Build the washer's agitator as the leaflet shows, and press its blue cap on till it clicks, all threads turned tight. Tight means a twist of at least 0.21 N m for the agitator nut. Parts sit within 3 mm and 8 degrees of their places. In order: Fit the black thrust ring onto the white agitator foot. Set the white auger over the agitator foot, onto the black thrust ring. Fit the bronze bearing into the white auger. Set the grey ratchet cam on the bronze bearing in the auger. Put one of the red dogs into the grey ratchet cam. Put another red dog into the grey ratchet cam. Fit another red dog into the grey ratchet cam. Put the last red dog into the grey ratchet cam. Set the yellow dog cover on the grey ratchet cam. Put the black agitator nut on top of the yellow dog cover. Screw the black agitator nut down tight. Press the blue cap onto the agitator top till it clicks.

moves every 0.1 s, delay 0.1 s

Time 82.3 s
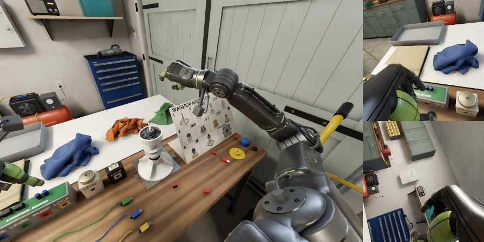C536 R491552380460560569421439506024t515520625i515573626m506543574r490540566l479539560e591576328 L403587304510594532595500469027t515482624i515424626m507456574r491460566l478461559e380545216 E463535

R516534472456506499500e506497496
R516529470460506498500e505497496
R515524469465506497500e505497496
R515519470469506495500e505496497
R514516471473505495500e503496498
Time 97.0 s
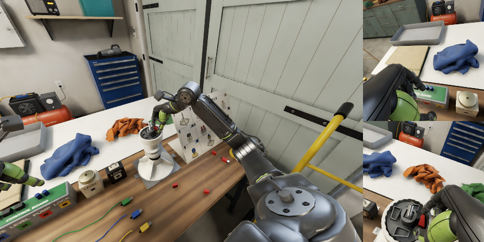C536 R476594368470592476440501580012t515528624i515565625m507545563r490542556l478542551e562595335 L403587304510594532595500469027t515482624i515424626m507456574r491460566l478461559e380545216 E463535

Ri500501500m500498507r500499505l500499504
Rm500499507r500500503l500499503
Rr500500502l501498503
R501498499r500500502l501499503
Rm499500502r500500502
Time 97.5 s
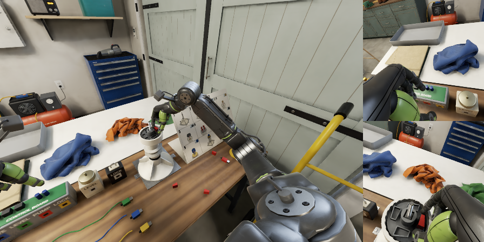C536 R476594368470592476440501580019t515524624i515570625m507544573r490540563l479538557e562595335 L403587304510594532595500469027t515482624i515424626m507456574r491460566l478461559e380545216 E463535

R501497499r500500502l500500502
R501493500m500500501r500500502
R504488501500499500500l500500501
R510482504501496500500
R516476506501493500500
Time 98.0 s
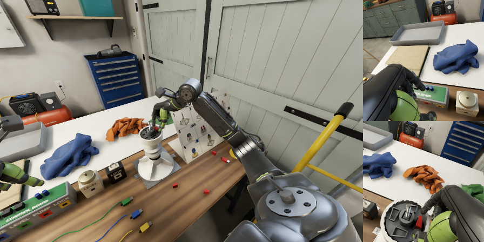C536 R477591368470592476439501579018t515524624i515570625m506544574r490540566l478538559e562594335 L403587304510594532595500469027t515482624i515424626m507456574r491460566l478461559e380545216 E463535

R525475504500490500500
R533479500500488499500
R539487493501487499500
R542496486501486500500
R543503481500486500500
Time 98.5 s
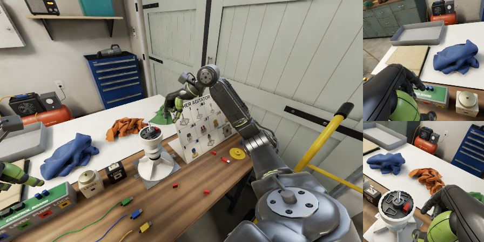C536 R493582368476593472424500565018t515524624i515570625m506544574r490540566l478538559e569587336 L403587304510594532595500469027t515482624i515424626m507456574r491460566l478461559e380545216 E463535

R542507479500486499500
R537509481500487499500
R529509484500490499500
R520506488500493499500
R512503492500496500500
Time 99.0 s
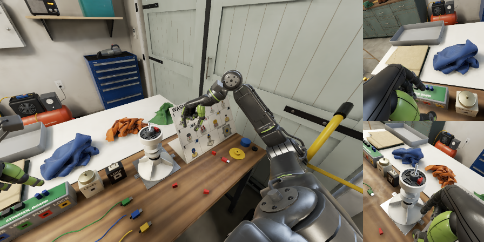C536 R513586360483593468412500547018t515524624i515570625m506544574r490540566l478538559e586588327 L403587304510594532595500469027t515482624i515424626m507456574r491460566l478461559e379545216 E463535

R505501496500498500500
hold
hold
hold
hold
R500499498
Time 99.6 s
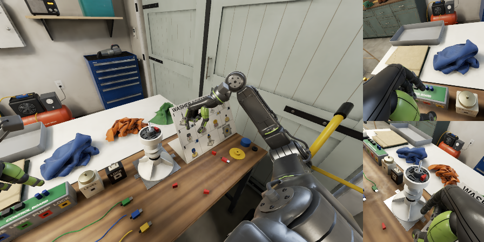C536 R515587358484593467411500545018t515524624i515570625m506544574r490540566l478538559e588588325 L403587304510594532595500469027t515482624i515424626m507456574r491460566l478461559e380545216 E463535

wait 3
B502499494
B508495480
R500500499 B516490462
B522485447
B525483440
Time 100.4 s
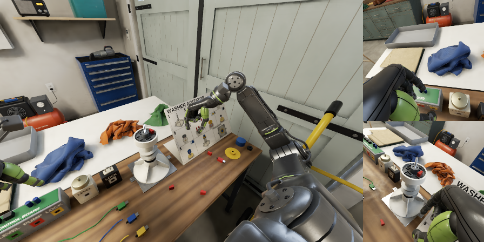C536 R515586359484593468411500545018t515524624i515570625m506544574r490540566l478538559e590589327 L403587305510594532595500469027t515482624i515424626m507456574r491460566l478461559e379545222 E463535

B524483440
B521486449
B514490463
B507495482
hold
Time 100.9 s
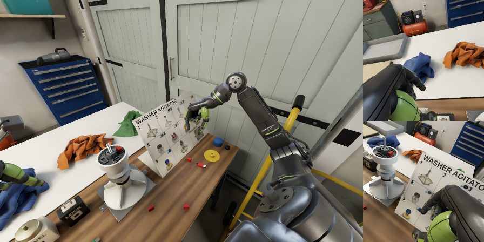C536 R515587358483593467411500545018t515524624i515570625m506544574r490540566l478538559e588589323 L403587303510594531595500469027t515482624i515424626m507456574r491460566l478461559e380545215 E463535

hold
hold
hold
hold
hold
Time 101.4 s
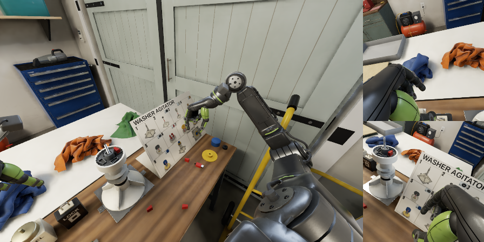C536 R515587358484593467411500545018t515524624i515570625m506544574r490540566l478538559e588589325 L403587304510594532595500469027t515482624i515424626m507456574r491460566l478461559e380545217 E463535

hold
hold
hold
R499504500t501498500i500502500
R498510503
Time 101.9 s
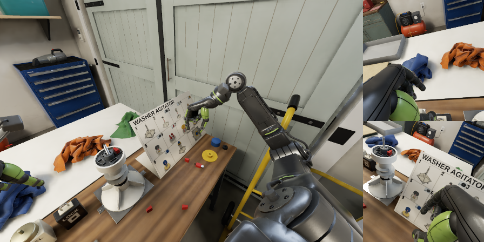C536 R515587358484593467411500545018t515524624i515570625m506544574r490540566l478538559e588589325 L403587304510594532595500469027t515482624i515424626m507456574r491460566l478461559e380545217 E463535

R497519507t500498500
R496527510
R494536512
R493542513
R494546512
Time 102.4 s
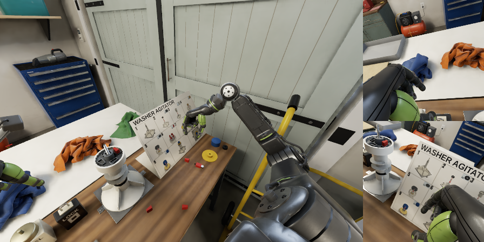C536 R513599363483593467411500545022t515521624i515572625m506544574r490540566l478538559e587594323 L403587304510594532595500469027t515482624i515424626m507456574r491460566l478461559e380545217 E463535

R495547511
R496548509
R497546507
R498541504500499499500
R498533502
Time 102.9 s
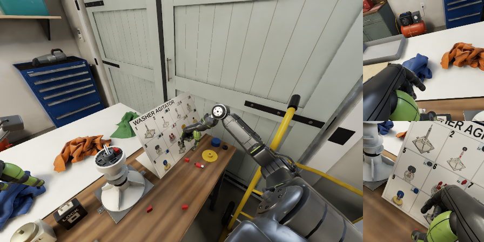C536 R510625369483593467411500545022t515521624i515572625m506544574r490540566l478539559e583603319 L403587304510594532595500469027t515482624i515424626m507456574r491460566l478461559e380545216 E463535

R498524501501500500500
R499514499
R500506499
hold
hold
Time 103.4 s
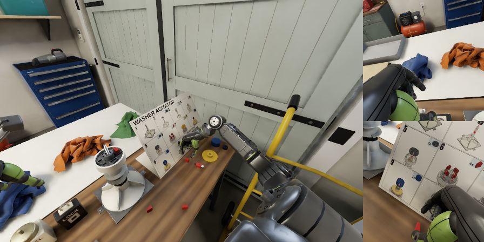C536 R510637370484593467410500544022t515521624i515572625m506544574r490540566l478538559e581607316 L403587304510594532595500469027t515482624i515424626m507456574r491460566l478461559e380545216 E463535

hold
hold
hold
R500497499
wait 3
R500504499
R500510499
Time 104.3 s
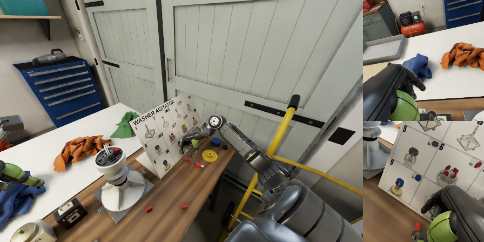C536 R510637370484593467410500544022t515521624i515572625m506544574r490540566l478538559e581607317 L403587304510594532595500469027t515482624i515424626m507456574r491460566l478461559e380545217 E463535

R500517499
R500520499
R500517498500501500500
R500511498
R500505499
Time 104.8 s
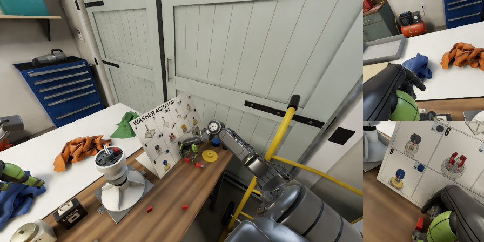C536 R510645370484593467410500545022t515521624i515572625m506544574r490540566l478538559e580610315 L403587304510594532595500469027t515482624i515424626m507456574r491460566l478461559e380545216 E463535

hold
hold
R500498499
Rt500505500i500495500 L501499499t500502500i500497500
L504500499499503500500
R500497499i500495500 L510501500498507501500t500502500i500498500
